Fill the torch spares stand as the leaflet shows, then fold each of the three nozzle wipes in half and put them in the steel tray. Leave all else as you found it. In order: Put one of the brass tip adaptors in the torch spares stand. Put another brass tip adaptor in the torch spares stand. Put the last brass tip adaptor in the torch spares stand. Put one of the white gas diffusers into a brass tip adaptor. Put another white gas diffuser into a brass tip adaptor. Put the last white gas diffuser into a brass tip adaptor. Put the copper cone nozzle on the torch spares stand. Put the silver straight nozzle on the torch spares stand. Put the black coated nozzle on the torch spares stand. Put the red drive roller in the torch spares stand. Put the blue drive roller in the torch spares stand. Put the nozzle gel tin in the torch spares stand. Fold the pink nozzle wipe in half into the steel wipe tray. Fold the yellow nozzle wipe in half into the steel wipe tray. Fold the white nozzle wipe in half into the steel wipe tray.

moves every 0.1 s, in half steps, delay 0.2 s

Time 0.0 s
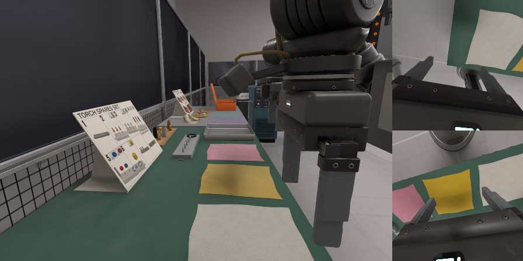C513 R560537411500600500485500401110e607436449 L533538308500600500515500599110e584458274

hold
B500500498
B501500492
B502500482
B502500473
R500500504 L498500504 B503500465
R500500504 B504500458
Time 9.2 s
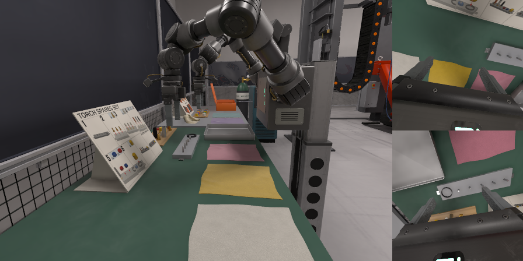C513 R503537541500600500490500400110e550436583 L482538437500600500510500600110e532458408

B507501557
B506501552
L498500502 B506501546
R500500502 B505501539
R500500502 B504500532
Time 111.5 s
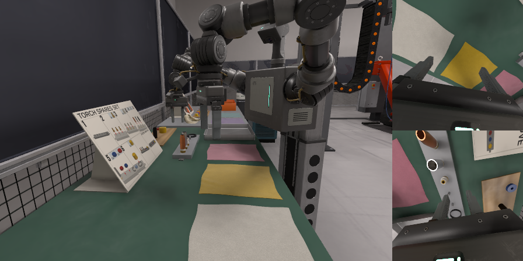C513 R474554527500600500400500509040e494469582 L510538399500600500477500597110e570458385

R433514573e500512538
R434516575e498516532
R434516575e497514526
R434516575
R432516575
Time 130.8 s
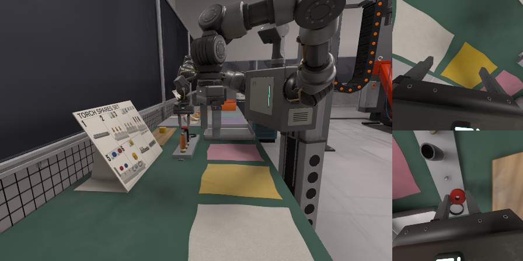C513 R483566541500600500400500509035e492477599 L510538399500600500477500597110e570458386

R515518477
R507530486
R504536492
R502536498
R500528500
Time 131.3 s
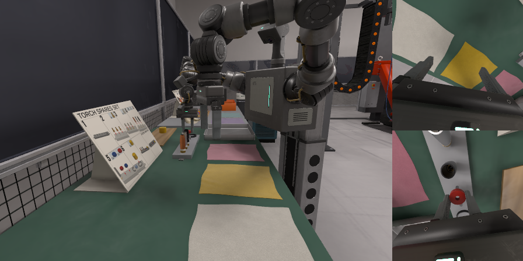C513 R487571534500600500400500510035e490479591 L510538399500600500477500597110e570458385

R500516502
hold
R502500500
R502500500
hold
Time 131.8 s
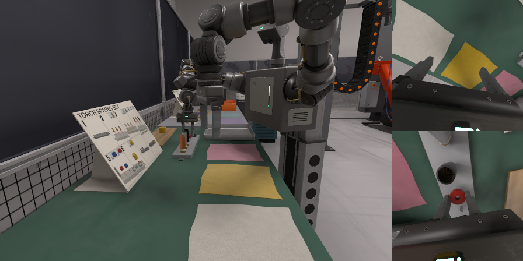C513 R487576534500600500400500509035e488483590 L510538399500600500477500597110e570458385

R500504500498498500500
R500508500
R502510502
R500512500
R500512500
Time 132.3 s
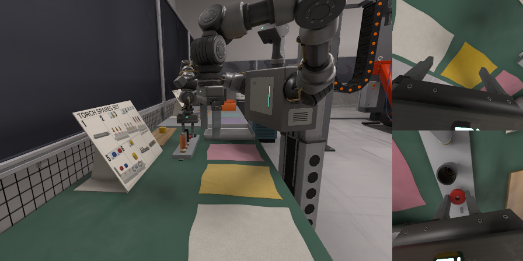C513 R488578534500600499400500509035e488484590 L510538399500600500477500597110e570458385

R500510500
R500510500
R502512500
R502512500
R500510500
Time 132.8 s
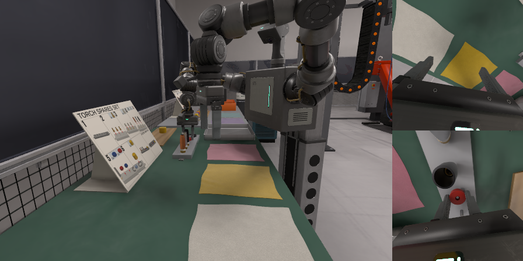C513 R487581534500600499400500509035e488487590 L510538399500600500477500597110e570458385

R500506500
R500504500
hold
R500502500
R500504500
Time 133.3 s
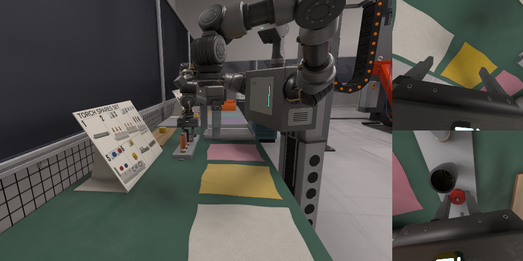C513 R488583534500600499400500509035e487488590 L510538399500600500477500597110e570458385

hold
R500500500
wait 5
R500500502500500500515
hold
hold
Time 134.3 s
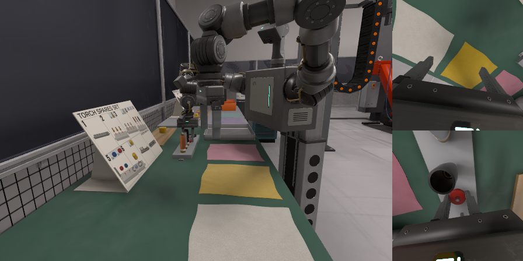C513 R488583533500600499400500509035e487489590 L510538399500600500477500597110e570458385

hold
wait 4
R502488500
R502474500
R500458500
R498450500
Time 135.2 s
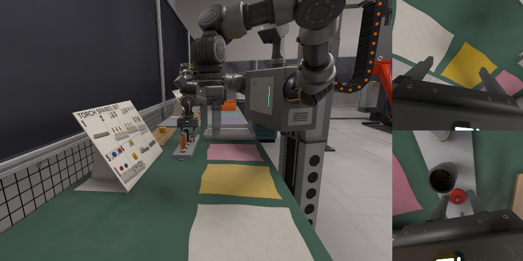C513 R488582534500600499400500509050e487488590 L510538399500600500477500597110e570458385

R494452500
R486458503
R476470505
R466480510
R453492514
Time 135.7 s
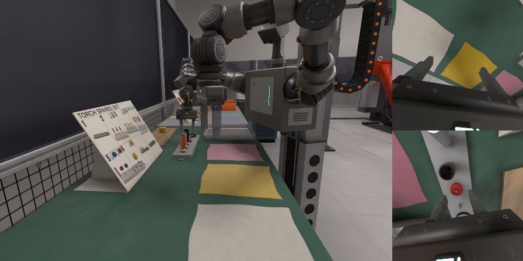C513 R486571534500600499400500509050e490481592 L511538399500600500477500597110e570458385

R441498517
R425502520
R411504522
R403504525e495506482
R399504527e495504474
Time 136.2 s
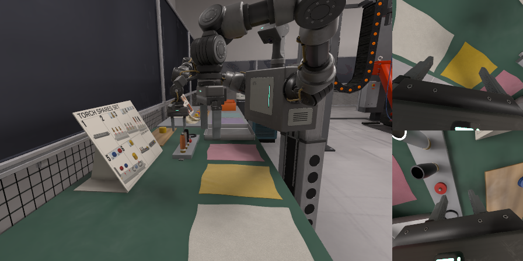C513 R472568538500600499400500509050e490481594 L510538399500600500477500597110e570458385

R397504527
R397506527502500502500
R399506525
R403504523
R417504522500502502500
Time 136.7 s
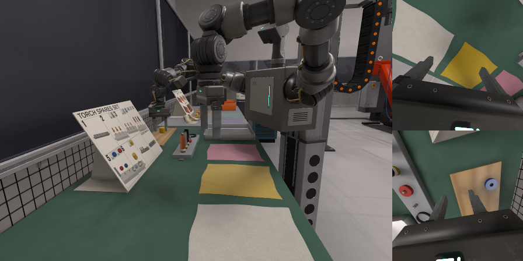C513 R446570544501600500400501509050e488483586 L510538399500600500477500597110e571458385

R433504517
R451504512
R464502508
R482500503
hold
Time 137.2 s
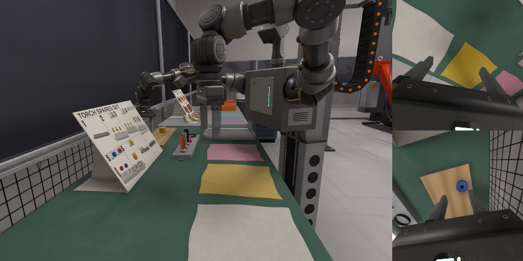C513 R426570549501600500400501510050e486492568 L510538399500600500477500597110e570458385

hold
R500500502
hold
R500508500
R500520500
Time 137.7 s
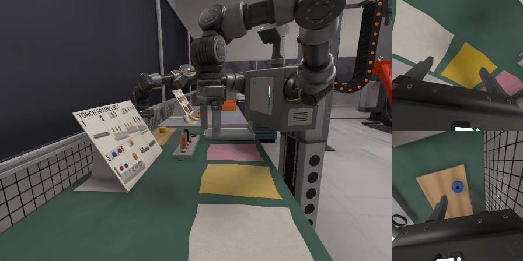C513 R424570550500600500400500510050e487494564 L510538399500600500477500597110e570458385

R500536500
R498546502500498500500
R498550502
R500548500
R500540500
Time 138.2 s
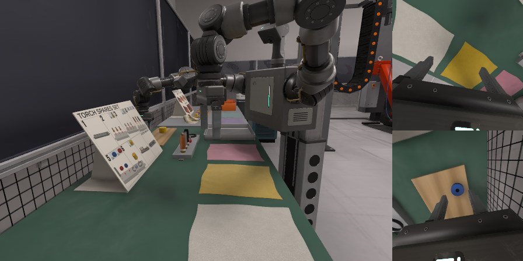C513 R424577550500600500400500509050e486498565 L510538399500600500477500597110e570458385

R500526500
R500514500
R500504500
hold
hold
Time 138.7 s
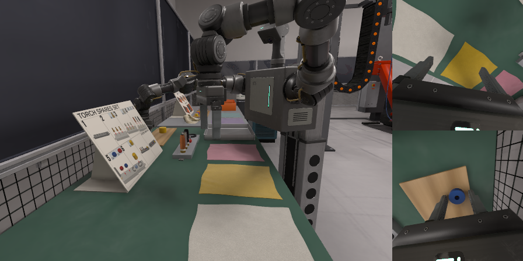C513 R423586550500600500400500509050e485504565 L510538399500600500477500597110e570458385

hold
R500500500500500502460
R500500500500500502460
R500498500500500500460
R500498502500500500464
hold
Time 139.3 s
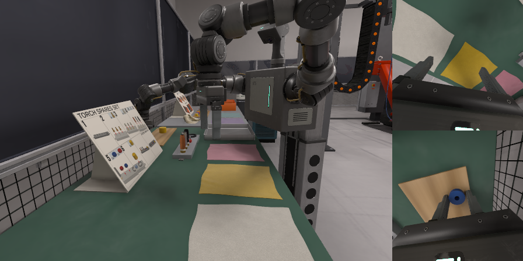C513 R423586550499600500400499509036e485503566 L510538399500600500477500597110e570458385

hold
hold
hold
R500488500
R500476500
R500458500
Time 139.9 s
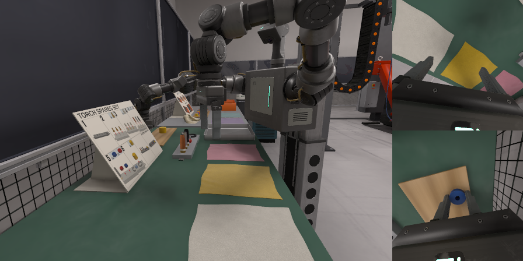C513 R423586550499600500400499509035e485503566 L510538399500600500477500597110e570458385

R502448500
R504446498
R510454500
R518462501
R526470501500500498500
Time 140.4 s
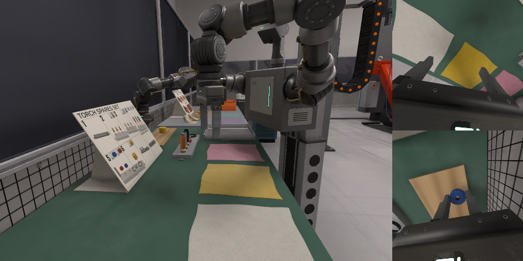C513 R424576550499600500400499509035e486496566 L510538399500600500477500597110e570458385

R538480498
R550488498
R566492497
R580492498
R592492498
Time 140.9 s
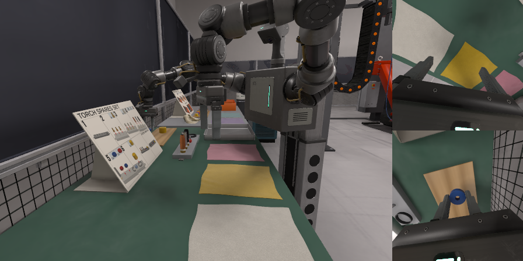C513 R432569550500600501400500509035e487487577 L510538399500600500477500597110e570458385

R600492497
R602494495e517476557
R604494495e518474547
R604494495
R602496497
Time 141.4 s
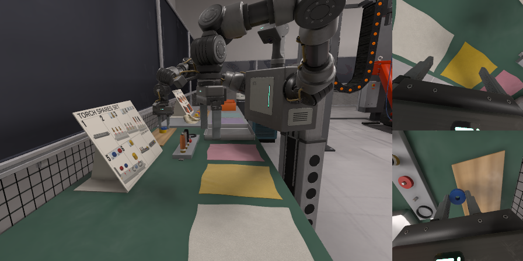C513 R455568549499600500400499508035e490480596 L510538399500600500477500597110e570458385

R592496498500502496500
R580498498
R564500497
R550502498
R536508498
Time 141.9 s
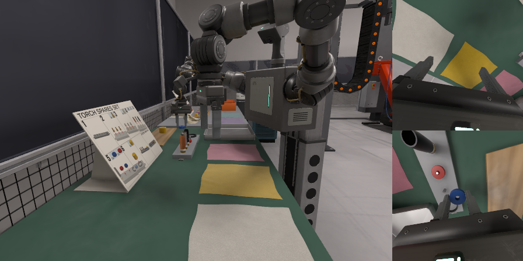C513 R480566548500600500400500509035e493477605 L510538399500600500477500597110e570458385

R524518499
R514530499
R508538502
R502536500
R502528500e494512494
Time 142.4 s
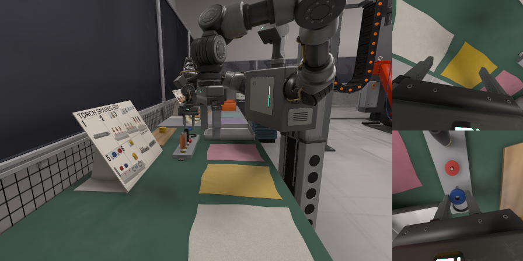C513 R489570548500600500400500509035e493479605 L510538399500600500477500597110e570458385

R500514500
hold
hold
hold
R500500500
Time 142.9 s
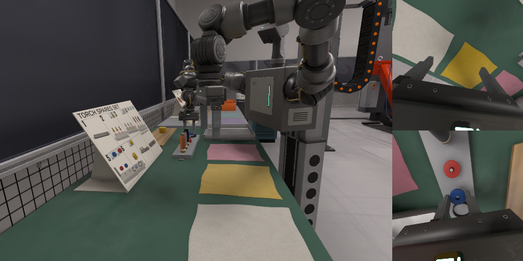C513 R489576548501600500400501509035e491482604 L510538399500600500477500597110e570458385

R502504502
R502508502500500502500
R500510502
R500512500
R500512500
R500512500
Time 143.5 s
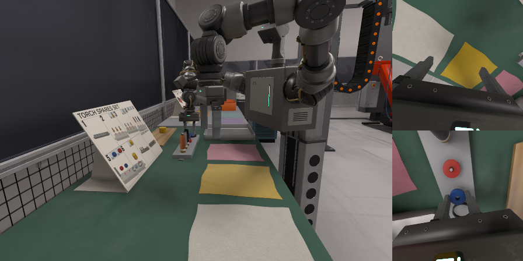C513 R489578548500600500400500509035e491483604 L510538399500600500477500597110e570458385

R500510500
R502510500
R502510500
R500510500
R500508500
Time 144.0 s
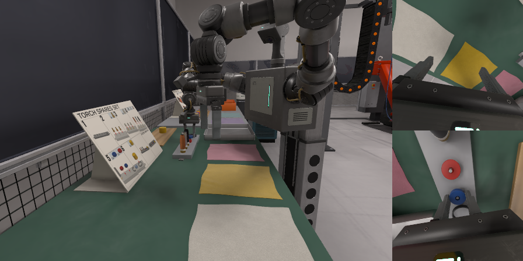C513 R489581548500600500400500509035e490486603 L510538399500600500477500597110e570458385

R500504500
R500502500
R500502500
R500504500
hold
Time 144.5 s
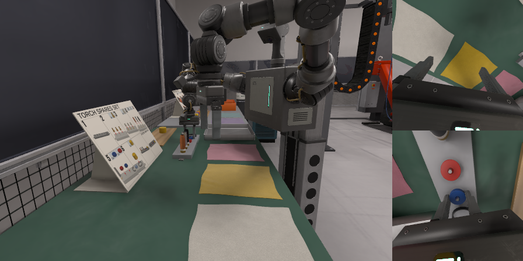C513 R489583548500600500400500509035e490487603 L510538399500600500477500597110e570458385

R500502500
R500500500
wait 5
R500500500500500500515
hold
hold
hold
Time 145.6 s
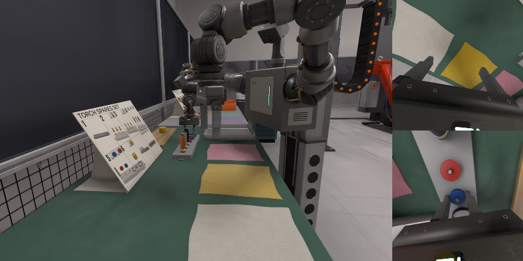C513 R489583548500600500400500509037e489488603 L510538399500600500477500597110e570458385

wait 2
R500488502500500500516
R500474502
R500458500
R500450500
R496450504
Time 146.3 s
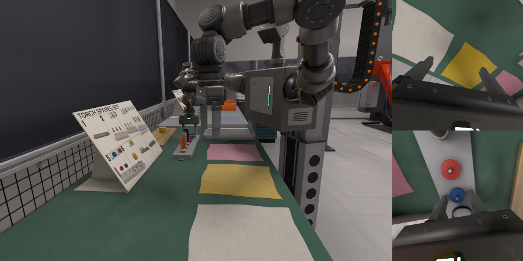C513 R489581548500600500400500509057e490486604 L510538399500600500477500597110e570458385

R493458512
R485470519
R477482527
R470490537
R460496548
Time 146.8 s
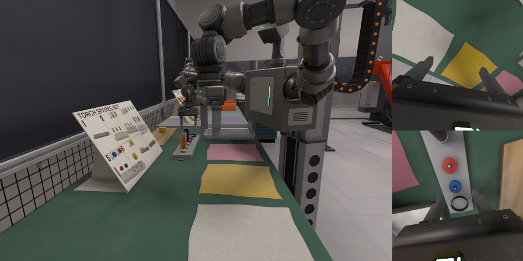C513 R487569550500600500400500509066e494479607 L510538399500600500477500597110e570458385

R451500560e516504543
R441502571e518504547
R436502579e518508545
R432502583500500500500e516510539
R434502583
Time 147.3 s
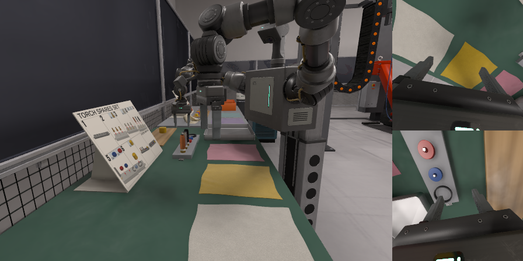C513 R476568564500600500400500509066e497480618 L510538399500600500477500597110e570458385

R434502581
R434502581
R434504581
R434504579
R436502577
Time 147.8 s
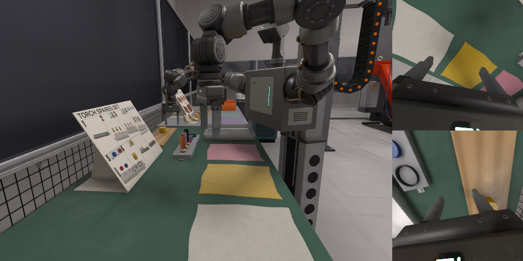C513 R458569585501600500400501509066e500483626 L510538399500600500477500597110e570458385

R445500567
R453500554
R466502538
R477500525
R489500513
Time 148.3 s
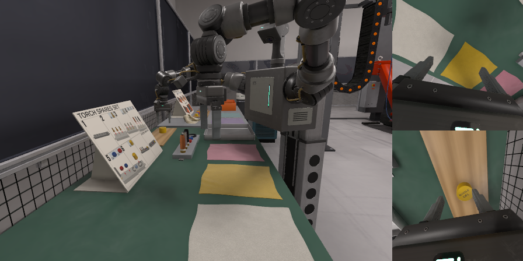C513 R443569604501600499400501509066e499485624 L510538399500600500477500597110e570458385

hold
hold
hold
R500506500
R500516500
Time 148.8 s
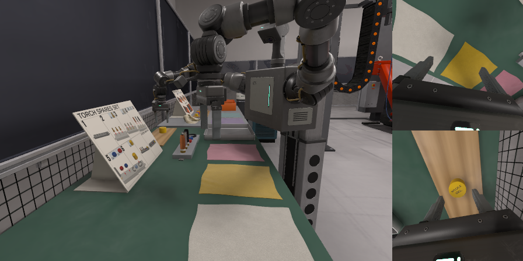C513 R440569607500600500400500509066e497486623 L510538399500600500477500597110e570458385

R500530500
R500540500
R502544500
R502542498
R500532498
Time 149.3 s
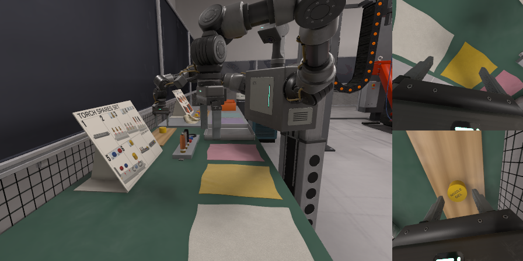C513 R439576607500600500400500509066e497489623 L510538399500600500477500597110e570458385

R500522500
R500510500
hold
hold
R500500500500498500460
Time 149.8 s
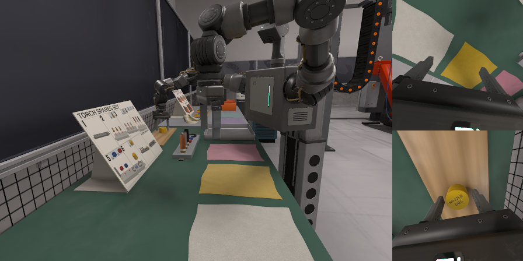C513 R439583607500600500400500509066e496493623 L510538399500600500477500597110e570458385

R500500500500498500460
R500500500500500500460
R500500500500500500460
R500500500500500502490
R500500500500500500490
R500500500500500500490
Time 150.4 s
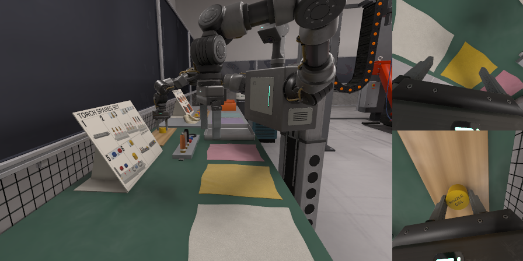C513 R439583607500600500400500509048e496493623 L510538399500600500477500597110e570458385

hold
hold
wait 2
R502490500
R502476500
R500460500
